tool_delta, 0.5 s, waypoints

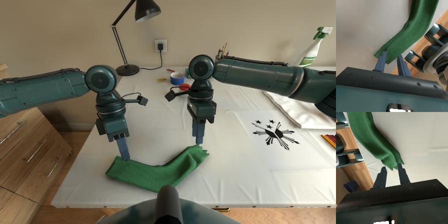R 94 335 264, 3 95 -32, -9 32 94, 30. L -126 339 212, 11 94 -33, 39 -35 -85, 30. Base. Head 0 41. Camera 1157, 0 66 75, 100 0 0

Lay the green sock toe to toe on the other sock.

R391482468480511561500 L572537497503515417500 B500500500
